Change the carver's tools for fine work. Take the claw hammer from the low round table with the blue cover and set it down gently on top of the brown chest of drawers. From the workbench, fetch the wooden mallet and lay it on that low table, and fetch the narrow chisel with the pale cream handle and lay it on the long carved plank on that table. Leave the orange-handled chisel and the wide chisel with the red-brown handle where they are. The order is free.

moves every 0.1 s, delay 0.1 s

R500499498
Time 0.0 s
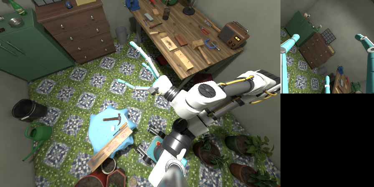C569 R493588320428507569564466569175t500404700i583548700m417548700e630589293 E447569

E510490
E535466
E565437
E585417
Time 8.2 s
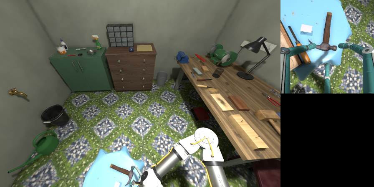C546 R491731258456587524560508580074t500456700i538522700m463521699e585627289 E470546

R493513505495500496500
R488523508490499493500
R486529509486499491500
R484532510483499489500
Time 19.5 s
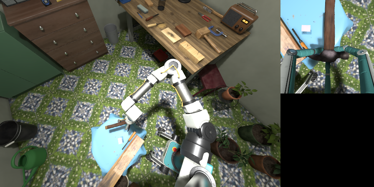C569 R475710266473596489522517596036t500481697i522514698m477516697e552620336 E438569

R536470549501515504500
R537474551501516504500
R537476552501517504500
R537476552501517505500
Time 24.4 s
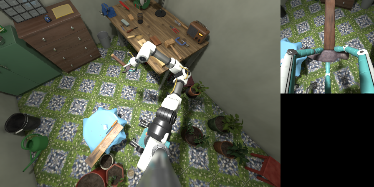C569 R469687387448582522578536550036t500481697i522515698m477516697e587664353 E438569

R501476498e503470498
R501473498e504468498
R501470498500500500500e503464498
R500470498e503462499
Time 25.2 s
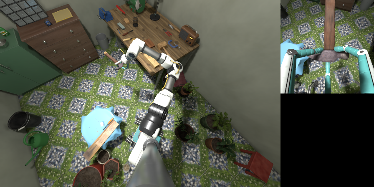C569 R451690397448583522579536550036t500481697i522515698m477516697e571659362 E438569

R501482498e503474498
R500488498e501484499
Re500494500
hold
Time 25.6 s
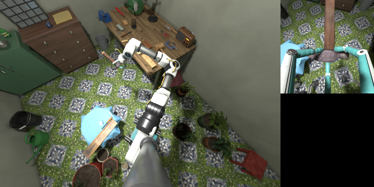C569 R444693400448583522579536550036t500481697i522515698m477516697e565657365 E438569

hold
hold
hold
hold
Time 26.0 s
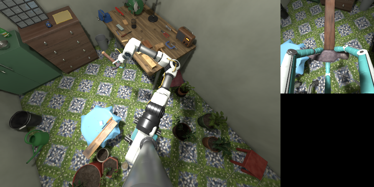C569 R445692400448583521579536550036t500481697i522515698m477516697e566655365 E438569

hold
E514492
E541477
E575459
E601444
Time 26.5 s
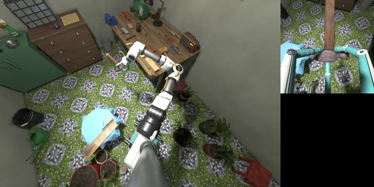C566 R458693403450583526583536543036t500481697i522515698m477516697e576656358 E443566

E610439
E598446
E568463
hold
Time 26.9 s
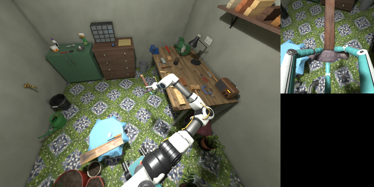C553 R531697402465583544593536506036t500481697i522515698m477516697e620660313 E467553

hold
hold
hold
hold
hold
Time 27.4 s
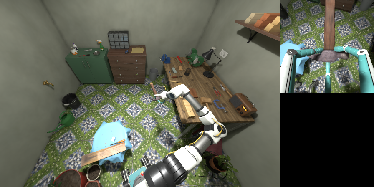C550 R545697398469583547593536498036t500481697i522515698m477516697e626661302 E472550

hold
B501497501
B503491502
B506482503
R502499500500500500500 B509473505
B512465506
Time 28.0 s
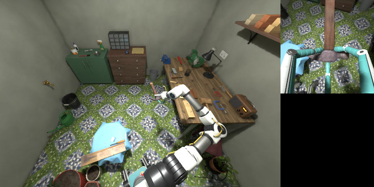C550 R547697399469583547593536498036t500481697i522515698m477516697e629661303 E472550

B515458508
B517452509
B519447510
B521443511
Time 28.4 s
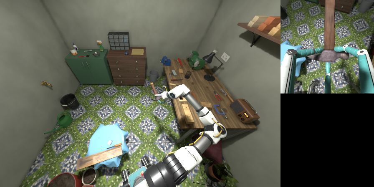C550 R548698400469583547593536498036t500481697i522515698m477516697e628662303 E472550

B522439512
B523436512
B523434512
B524434512
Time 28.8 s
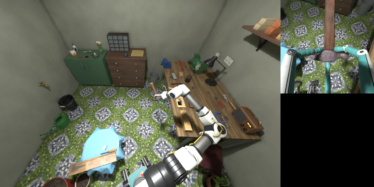C550 R547698399469583546593536498036t500481697i522515698m477516697e628661302 E472550

B523435513
B523436513
B522439512
B521443510
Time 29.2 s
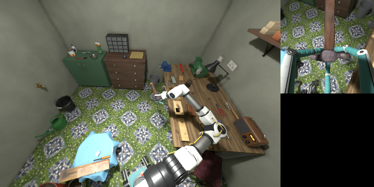C550 R546698399469583546593536498036t500481697i522515698m477516697e626661302 E472550

B518448510
B516454509
B514460508
B512467506
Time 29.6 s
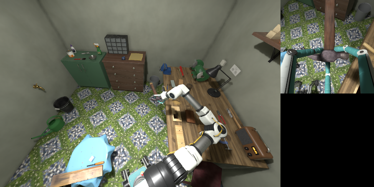C550 R545698398469583546593536498036t500481697i522515698m477516697e625660301 E472550

Rt500533487m543475480 B509475505
B506484503
B503492501
B503497500
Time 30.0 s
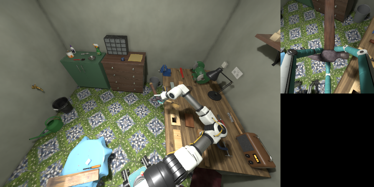C550 R544698397469583546593536498036t500481697i522515698m477516697e624660301 E472550

B506499500
B513498501
B520497501
Rm542473480 B527495501
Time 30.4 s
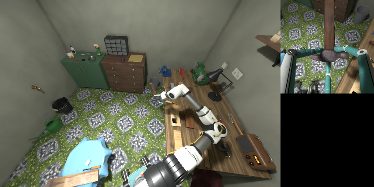C550 R545697398469583547593536498036t500481697i522515698m477517697e626660303 E472550

B533494501
B539493501
B545493501
B551493501
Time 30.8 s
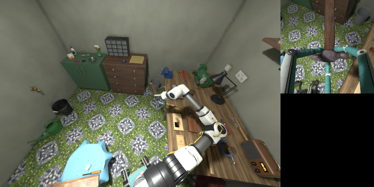C550 R546697399469583547593536498036t500481697i522515698m477516697e626661302 E472550

B555492502
B559491502
B563490502
B568489502
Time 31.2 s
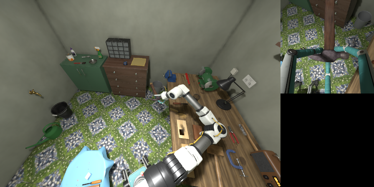C550 R546697399469583547593536498036t500481697i522515698m477516697e627661302 E472550

B571489502
B573489502
B574489502
B576488502
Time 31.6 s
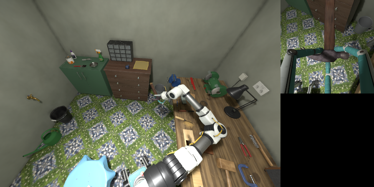C550 R546698399469583546593536498036t500481697i522515698m477516697e626661302 E472550

B577488502
B577488502
Ri457473479 B576488503
B575488503
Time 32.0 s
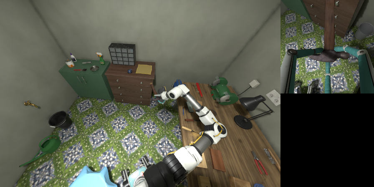C550 R546698398469583546593536498036t500481697i522515698m477516697e626661302 E472550

B574488502
B572489502
B569489502
B565490502
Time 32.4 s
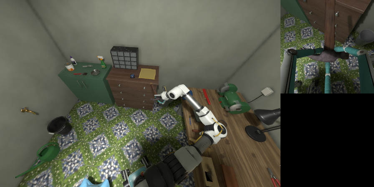C550 R545697398469583546593536498036t500481697i522515698m477516697e626661302 E472550

B561490502
R500496497 B557491502
B553492502
B548493501
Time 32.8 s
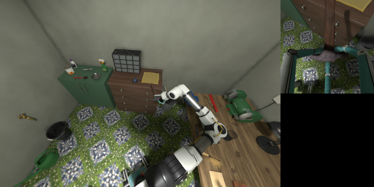C550 R545697398469583546593536498036t500481697i522515698m477516697e626661302 E472550

B542493501
B536494501
B530495501
B524496501
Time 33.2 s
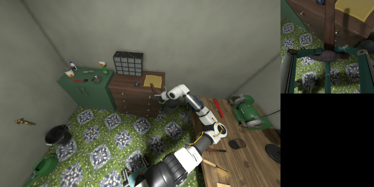C550 R545697398469583546593536498036t500481697i522515698m477516697e626661301 E472550

B517497501
B510499500
B505500500
B505502500
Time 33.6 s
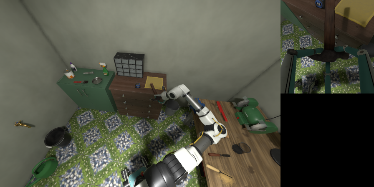C550 R545697398469583546593536498036t500481697i522515698m477516697e626661301 E472550

B510504499
B518508499
B526511499
B533514498
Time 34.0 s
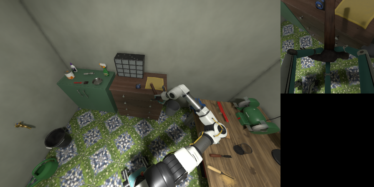C550 R545697398469583547593536498036t500481697i522515698m477516697e625660302 E472550

B539517498
B545520498
B551522498
B556524497
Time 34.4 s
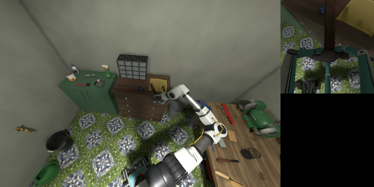C550 R544697398469583547593536498036t500481697i522515698m477516697e625660302 E472550

B561525497
B564527497
B567528497
B568529496
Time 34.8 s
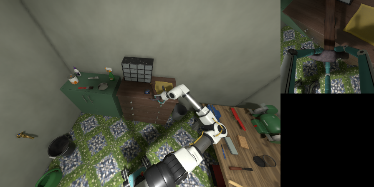C550 R545697398469583547593536498036t500481697i522515698m477516697e626660302 E472550

B569529496
B569530497
B569530497
B568529497
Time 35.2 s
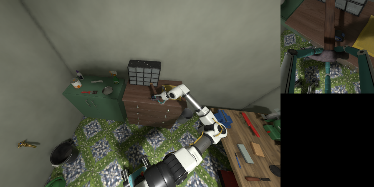C550 R545697398469583547593536498036t500481697i522515698m477516697e626661302 E472550

B566528497
B563527497
B559525497
B555523497
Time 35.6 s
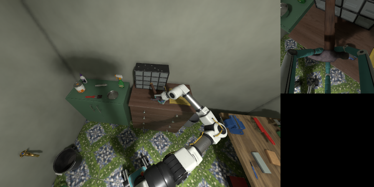C550 R546697398469583546593536498036t500481697i522515698m477516697e627661302 E472550

B549521498
B544518498
B537516499
B531513499
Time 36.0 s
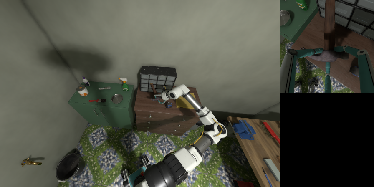C550 R546697398469583546593536498036t500481697i522515698m477516697e627661302 E472550

B523510499
B516507499
B509504499
hold
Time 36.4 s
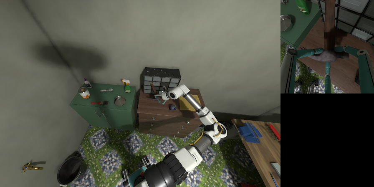C550 R546697398469583546593536498036t500481697i522515698m477516697e627661302 E472550

hold
hold
R495505496499499498500
R489514494496497496500
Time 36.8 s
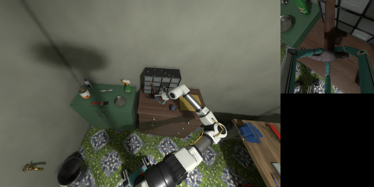C550 R546697399469583547593536498036t500481697i522515698m477516697e627661302 E472550

R483526491492493492500
R481534491489490490500
R481542492486488488500
R484547494485488488500
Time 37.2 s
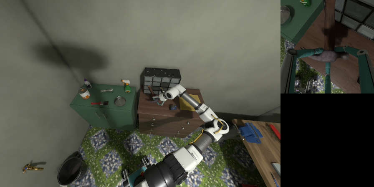C550 R542705396473588538596529501036t500481697i522515698m477516697e624649305 E472550

R488549496488490490500
R493549497491493493500
R497540498
R499529498e493508510
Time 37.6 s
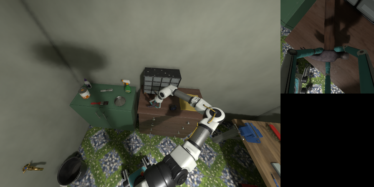C550 R538723394481596521598518509036t500481697i522515698m477516697e613634315 E472550

R499518498500499500500
R500512498
R500509498
R500508498
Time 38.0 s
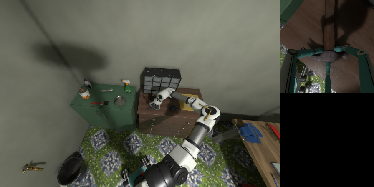C550 R538732394481596519598517510036t500481697i522515698m477516697e611635318 E472550

hold
R500502498
hold
hold
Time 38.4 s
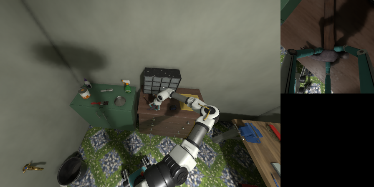C550 R538734394481596520598517511036t500481697i522514698m477516697e610636319 E472550

Ri456476479m541475481
hold
Rt500518495i476487492m521486493
Rt500499500i500500501m500499500
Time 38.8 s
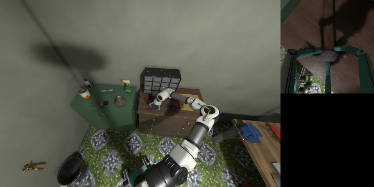C550 R538734394482596520598517511036t500481697i523513698m478516697e610636319 E472550

R501499498m499500500
Rt500499500i501501500m499501500
R500499498t500500499m498501500
R500498498t500499499i501502499
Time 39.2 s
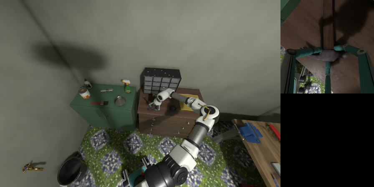C550 R538734394481596519598517511041t500477698i526514699m476516697e611636319 E472550

Rt500488501i507505500m490505502
R500497498t500479501i512509500m482508502
Rt500485501m480509502
R500498498i503502500m480508502
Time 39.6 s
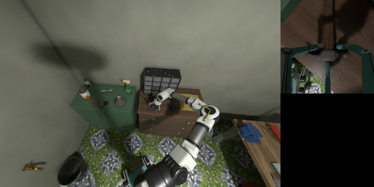C550 R538734394481596520598517511065t500460699i535521699m469520697e611636319 E472550

R500497498t500501501m483507503
R501492497m484507503
R502486496m486507502
R503479495m489505501
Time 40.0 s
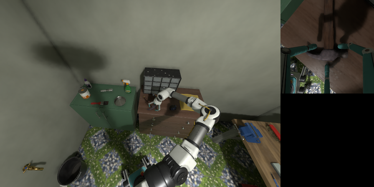C550 R538732394481596519598517511076t500459700i536521699m455525700e611635318 E472550

R504468493m501500500
R506456490m510495500
R509447486m513494499
R512441481m510495499
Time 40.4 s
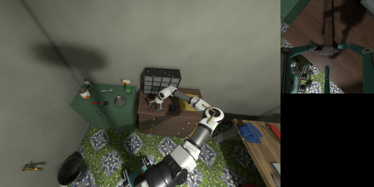C550 R540722392481596520598517511076t500459700i536521699m456525700e614635315 E472550

R514441478
R514445476m503499500e517515483
R513453479e514517487
R510464483e509514492
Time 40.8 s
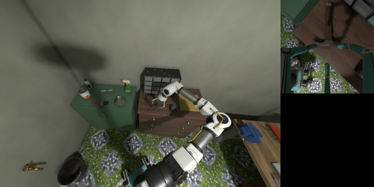C550 R544703386481596520598517511070t500459700i536521699m464521700e620638308 E472550

R507476488e505507495
Re502503498
R501494496
hold
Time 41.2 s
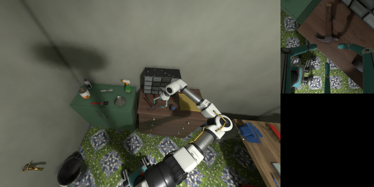C550 R547696382481596520598517511070t500459700i536521699m464521700e622641306 E472550

hold
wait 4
R498498499
hold
hold
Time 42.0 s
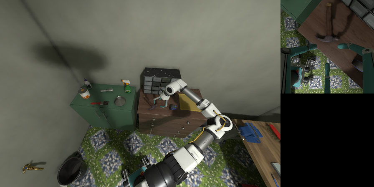C550 R546696382481596519598517511070t500459700i536521699m464521700e622641306 E472550

hold
R500499498
hold
Rt500492500i488493502m513492501
Ri489494503m512493502
